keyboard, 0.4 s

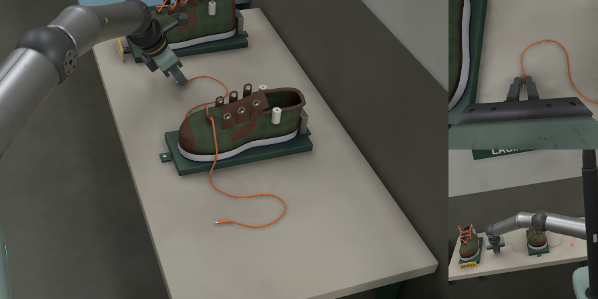R -62 917 1250, 45 87 22, 44 0 -90, 14. Camera 932, 3 68 74, 100 -5 0

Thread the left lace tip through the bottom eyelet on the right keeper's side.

> r1 x14
